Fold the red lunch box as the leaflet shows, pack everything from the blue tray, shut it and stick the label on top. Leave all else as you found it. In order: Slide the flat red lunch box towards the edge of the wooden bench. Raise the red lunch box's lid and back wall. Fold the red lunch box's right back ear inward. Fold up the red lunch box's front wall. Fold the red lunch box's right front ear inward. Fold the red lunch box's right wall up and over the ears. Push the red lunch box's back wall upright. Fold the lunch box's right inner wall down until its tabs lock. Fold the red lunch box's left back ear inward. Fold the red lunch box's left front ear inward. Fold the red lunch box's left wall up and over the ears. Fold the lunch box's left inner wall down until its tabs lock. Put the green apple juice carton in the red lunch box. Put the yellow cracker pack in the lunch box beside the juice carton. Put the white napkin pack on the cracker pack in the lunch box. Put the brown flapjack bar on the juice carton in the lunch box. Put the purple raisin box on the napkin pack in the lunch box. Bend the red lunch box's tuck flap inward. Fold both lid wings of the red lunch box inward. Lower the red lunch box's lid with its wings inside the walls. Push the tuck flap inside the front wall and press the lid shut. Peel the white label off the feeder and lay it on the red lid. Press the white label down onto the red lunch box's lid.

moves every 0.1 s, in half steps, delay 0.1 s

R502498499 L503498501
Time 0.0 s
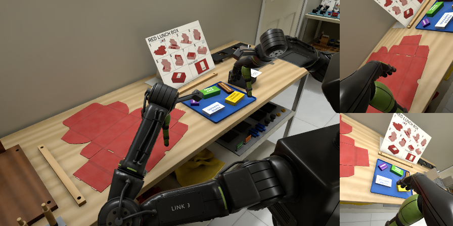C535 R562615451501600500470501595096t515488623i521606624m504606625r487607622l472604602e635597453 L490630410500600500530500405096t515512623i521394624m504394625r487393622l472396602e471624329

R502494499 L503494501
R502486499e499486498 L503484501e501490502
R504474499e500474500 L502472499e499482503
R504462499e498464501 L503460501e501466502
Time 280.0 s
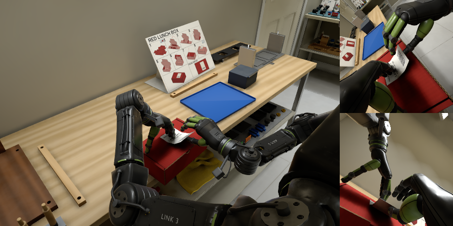C535 R512639415439553559463415537023t515528625i521566625m504565625r488566621l473567609e617638418 L488644413496600495430493429096t515513623i521395624m504393625r488393622l472396603e479616329

hold
hold
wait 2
L500496497
Rt500499500
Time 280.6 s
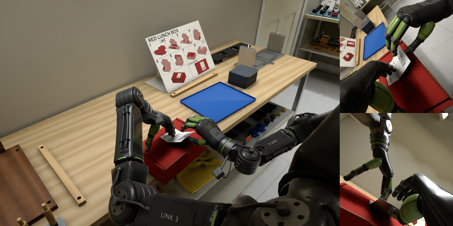C535 R512639415439553559463415537022t515529624i521566625m504565625r488566621l473567609e617638418 L488643413495600495430493429096t515513623i521395624m503394625r488393622l472396603e479615330

hold
hold
R513488509t500494500i500505500m500506500r500506500l500506500 L501462487
R524478521t500484500i500514500m500514500r500512501l500513500 L497428476
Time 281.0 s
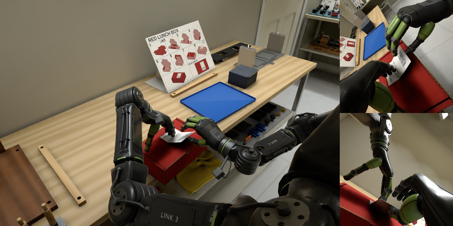C535 R512639415439553559462415537023t516528624i521566625m504565625r488566621l473568609e618637418 L488643413495600494430493429096t515513623i521395624m503394625r488393622l472396603e479614330

R530474527t499482499r500513500l500513500 L488426457501500501500
R528476525t499485499 L477444436
R528474525t499491499e530472524 L466456427
R527474524r500501500 L465460425
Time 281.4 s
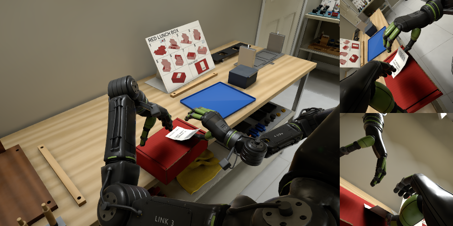C535 R518634421439553559463415537055t515509623i521579625m504579625r488579621l473581610e625632423 L484628402494600495430493429096t515513623i521395624m503394626r488393622l472396603e472611322

R527476527t500499500 L466462424
R527476527t500502501 L468460425
R530474527t500504501 L468460425e474482445
R527476524t501505501 L469462429e471468439
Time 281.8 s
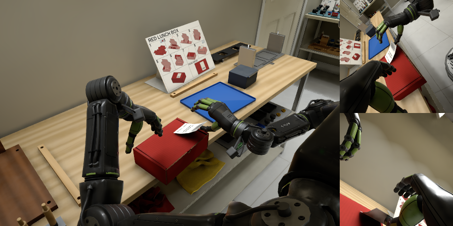C535 R524629427439553559462415537057t514508624i521580625m504579625r488580621l473582609e632626426 L476620386495600496430493429096t515513623i521395624m503394626r488393622l472396603e467609309

R516484515t501505501 L481476456e479474457
Rt501504501 L495490485
Rt500503500 L501498499
Rt500503500
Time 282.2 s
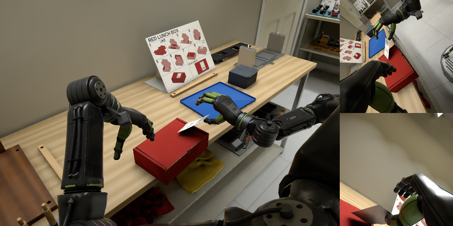C535 R527627430439553559462415537052t515513625i521580625m504579625r488580621l473582609e635624427 L473616378495600495430493429096t515513623i521395624m503394626r488393622l472396603e464606304

hold
hold
hold
hold
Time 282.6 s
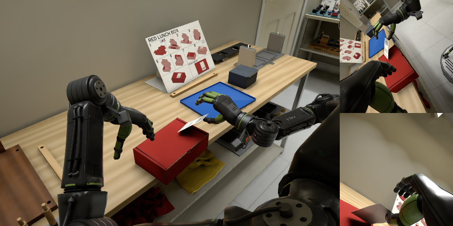C535 R527627430439553559463415537049t515515625i521580625m504579625r488580621l473582609e635624427 L473616378495600495430493429096t515513623i521395624m503394626r488393622l472396603e464606304

hold
Rt499499500
hold
hold
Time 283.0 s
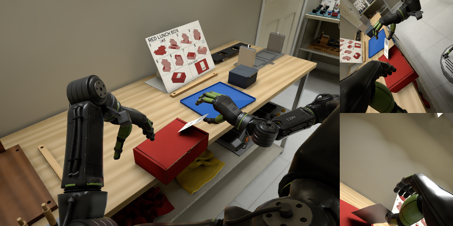C535 R527627430439553559462415537049t515515625i521580625m504579625r488580621l473582609e635624427 L473616378495600495430493429096t515513623i521395624m503394626r488393622l472396603e464606304

hold
Rt500499499
hold
hold
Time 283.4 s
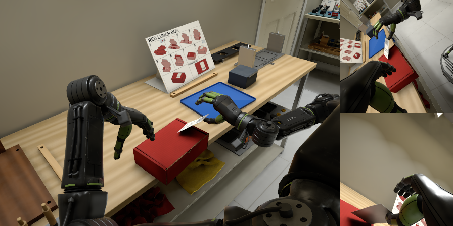C535 R527627430439553559462415537050t515514624i521580625m504579625r488580621l473582609e635624427 L473616378495600495430493429096t515513623i521395624m503394626r488393622l472396603e464606304

hold
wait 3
Rt501500501
hold
hold
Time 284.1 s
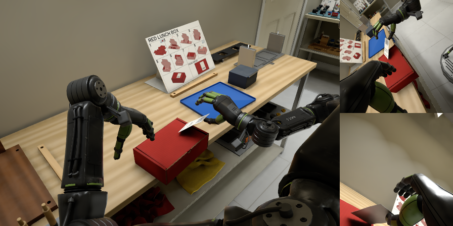C535 R527627430439553559462415537051t515514624i521580625m504579625r488580621l473582609e635624427 L473616378495600495430493429096t515513623i521395624m503394626r488393622l472396603e464606304

hold
hold
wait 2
Rt500501500
hold
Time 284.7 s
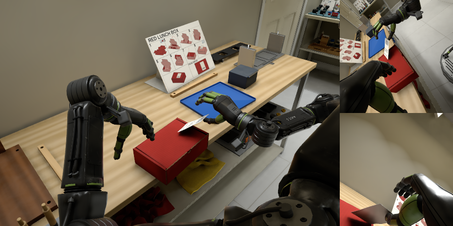C535 R527627430439553559462415537050t515514625i521580625m504579625r488580621l473582609e635624427 L473616378495600495430493429096t515513623i521395624m503394626r488393622l472396603e464606304

hold
hold
hold
Rt499500499
hold
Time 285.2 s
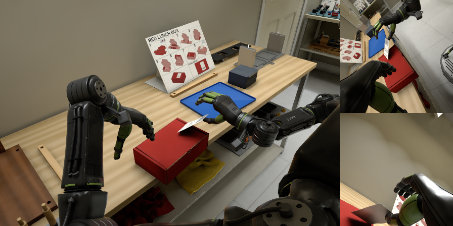C535 R527627430439553559462415537050t515515625i521580625m504579625r488580621l473582609e635624427 L473616378495600495430493429096t515513623i521395624m503394626r488393622l472396603e464606304

hold
hold
hold
hold
hold
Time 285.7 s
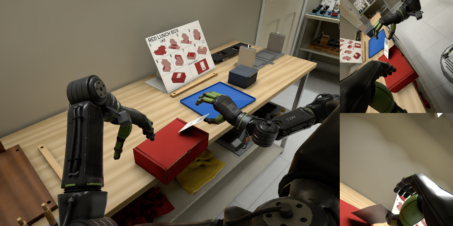C535 R527627430439553559462415537050t515515624i521580625m504579625r488580621l473582609e635624427 L473616378495600495430493429096t515513623i521395624m503394626r488393622l472396603e464606304

hold
Rt500499501
hold
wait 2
Rt501501500
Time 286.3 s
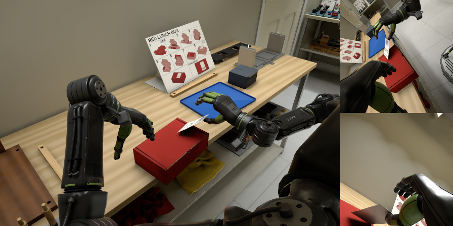C535 R527627430439553559462415537051t515513625i521580625m504579625r488580621l473582609e635624427 L473616378495600495430493429096t515513623i521395624m503394626r488393622l472396603e464606304

hold
hold
hold
hold
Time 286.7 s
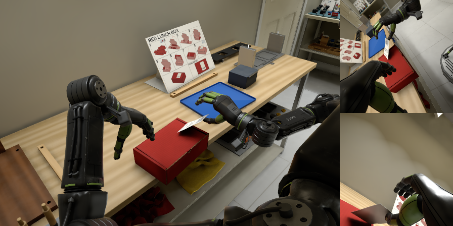C535 R527627430439553559462415537050t515514625i521580625m504579625r488580621l473582609e635624427 L473616378495600495430493429096t515513623i521395624m503394626r488393622l472396603e464606304

hold
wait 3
Rt500500499
hold
hold
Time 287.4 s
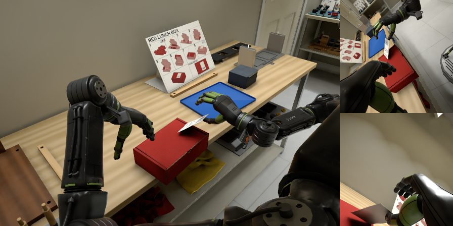C535 R527627430439553559462415537050t515514624i521580625m504579625r488580621l473582609e635624427 L473616378495600495430493429096t515513623i521395624m503394626r488393622l472396603e464606304

Rt499500500
hold
hold
hold
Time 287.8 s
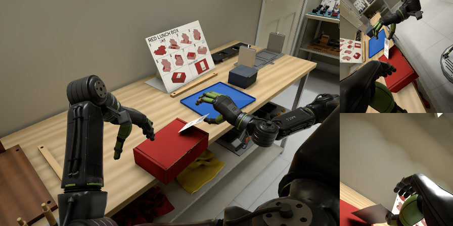C535 R527627430439553559462415537050t515514624i521580625m504579625r488580621l473582609e635624427 L473616378495600495430493429096t515513623i521395624m503394626r488393622l472396603e464606304

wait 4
Rt500500501
hold
hold
Rt501500500
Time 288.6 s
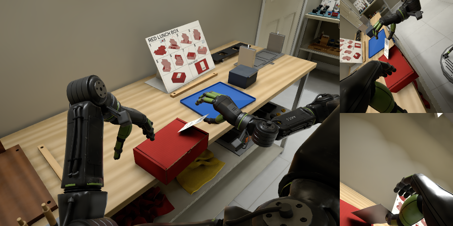C535 R527627430439553559462415537050t515514625i521580625m504579625r488580621l473582609e635624427 L473616378495600495430493429096t515513623i521395624m503394626r488393622l472396603e464606304

hold
hold
hold
hold
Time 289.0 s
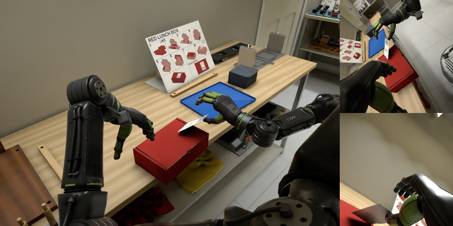C535 R527627430439553559462415537050t515514625i521580625m504579625r488580621l473582609e635624427 L473616378495600495430493429096t515513623i521395624m503394626r488393622l472396603e464606304

hold
hold
hold
Rt500500499
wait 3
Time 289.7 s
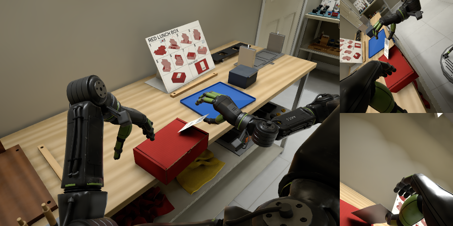C535 R527627430439553559462415537050t515514624i521580625m504579625r488580621l473582609e635624427 L473616378495600495430493429096t515513623i521395624m503394626r488393622l472396603e464606304

Rt499500500
hold
hold
Rt500500501
Ri500496500m500495500r500495500l499497500 L506500500
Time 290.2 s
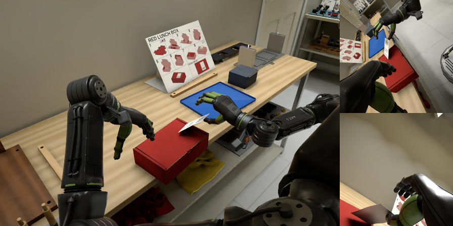C535 R527627430439553559462415537050t515514624i521580625m504579625r488580621l473582609e635624427 L473616378495600495430493429096t515513623i521395624m503394626r488393622l472396603e464606304

Ri500495500 L537514506504504504500
R501496499m500495500r500495500l500496500 L574532513509510508500
Ri500496500m500495500r500495500l500496500 L594540517512512508500
R500494500i500496500m500495500r500495500l500496500 L596540519512512508500
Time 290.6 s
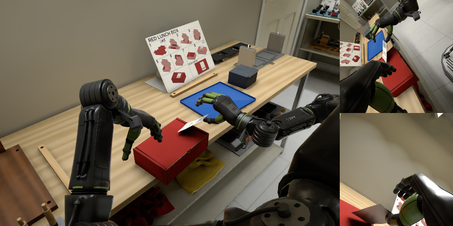C535 R527627430439553559462415537045t515514625i521575625m504574625r488575621l472578609e635624427 L483621381491600499427493432096t515513623i521395624m503394626r488393622l472396603e466611304

R500494500i500496500m500495500r500495500l500496500 L596540519512512508500
Ri500496500m500495500r500495500l500496500 L596540519512512508500
R500494500i500496500m500495500r500495500l500496500 L596542519512512508500
R499490501i500496500m500495500r500496500l500495500 L593544519512512508500
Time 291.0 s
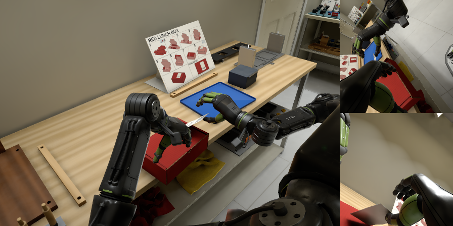C535 R526626430439553559463415537039t515514625i521570625m504567625r488568621l472573609e634624428 L504631386485598509422494438096t515513623i521395624m503394626r488393622l472396603e471619309

R496482502i500496500m500495500r500496500l500495500 L580548518510510507500
R495474503i500496500m500495500r500496500l500495500 L565554520509510505500
R493472505i500496500m500495500r500496500l500494500 L541558520504506504500
R493470507i500496500m500495500r500495500l500494500 L522558520503502503500
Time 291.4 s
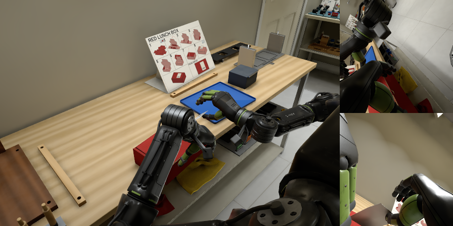C535 R526623431439553559462415537034t515514625i521565625m504562625r488564621l472567610e633623428 L518640390481597516418493443096t515513623i521395624m503394626r488393622l472396603e476625312

R500466518i500496500m500495500r500495500l500494500e504472517 L511558521
R510458533i500496500m500495500r500495500l500494500 L507558519
R524452548i501496500m500495500r500495500l500494500 L505560518
R529452555i501495500m500495500r500495500l500494500 L505556518
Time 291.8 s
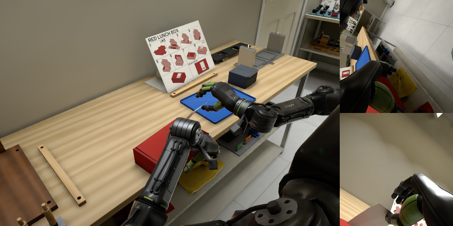C535 R526616436439553559463415537029t515514625i520560625m504555625r488558621l472560610e634618431 L522654395480597517418493444096t515513623i521395624m503394626r488393622l472396603e481630312

R522466538i500495500r500495500l500495500 L503536511
Ri500495500
R500496497i500495500
Rt500509500i500499500m500499500r500495500l500496500
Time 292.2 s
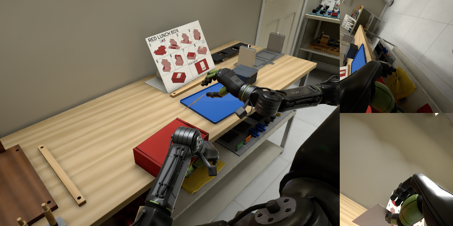C535 R530609445439553559462415537023t515514625i521554625m504551625r488551622l472553610e641611433 L522662398480597517418493444096t515513623i521395624m503394626r488393622l472396603e483633312

Rt500512499i500499499m500498499r500496500 L500498497
hold
Rt500509499i500497500m500496500
R500498497m500497500
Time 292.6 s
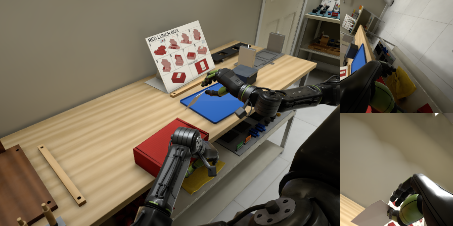C535 R530609444439553559463415537010t515525624i521552625m504549625r488547622l472549610e641611433 L522662398480597517418493444096t515513623i521395624m503394626r488393622l472396603e483633312

Rt500504500i500497500m500497500
Rt500504499i500496499
hold
Rt500503500
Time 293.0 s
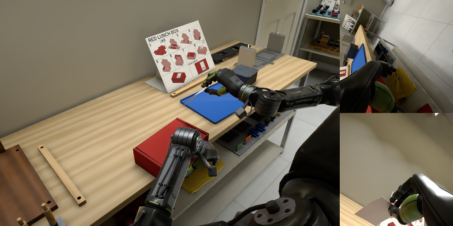C535 R530609444439553559462415537002t515530624i521549625m504546625r488547622l472549610e641611433 L522662398480597517418493444096t515513623i521395624m503394626r488393622l472396603e483633312

hold
hold
Ri499498500
Rt500502500
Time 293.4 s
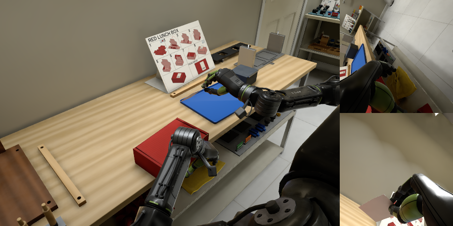C535 R530609444439553559462415537000t515532624i521547625m504546625r488547622l472549610e641611433 L522662398480597517418493444096t515513623i521395624m503394626r488393622l472396603e483633312

hold
Rt500503499
hold
hold
